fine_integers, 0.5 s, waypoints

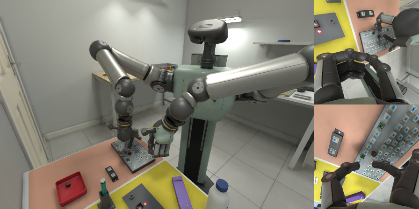R 378 -298 61, -1 -1 -100, -100 -5 1, 26, tips 0 -24 128, 23 102 130, 0 19 129, -23 98 133. L 409 -165 150, -11 -48 -87, -70 -58 41, 0, tips 0 -1 145, 23 -11 108, 0 -12 108, -23 -11 108. Base. Camera 846 9 540, -87 -30 -39, -34 94 2
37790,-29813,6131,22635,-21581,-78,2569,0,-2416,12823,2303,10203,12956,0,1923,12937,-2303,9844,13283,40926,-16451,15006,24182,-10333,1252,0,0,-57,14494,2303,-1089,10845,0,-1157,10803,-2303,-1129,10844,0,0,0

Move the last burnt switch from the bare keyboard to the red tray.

36591,-30222,5760,26571,-16147,-73,2426,0,-2219,12834,2303,10285,12895,0,1998,13046,-2303,9974,13140,40936,-16447,14981,24182,-10334,1250,0,0,-71,14483,2303,-1073,10793,0,-1142,10787,-2303,-1195,10819,0,7,1
